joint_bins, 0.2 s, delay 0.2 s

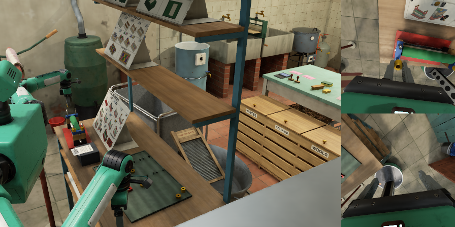R joints 72 53 -53 116 -90 115 -120, 506 -278 1186, 0 0 -100, 0 -100 0, 110. L joints 94 123 -96 63 90 -86 -38, 40 925 1057, 0 0 -100, 37 -93 0, 21. Torso joints 745. Base. Camera 621 -1097 1957, 5 90 -44, 100 -5 0

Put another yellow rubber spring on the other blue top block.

128 128 128 128 128 128 128 255 129 130 127 129 128 129 127 1 128 128 128 128
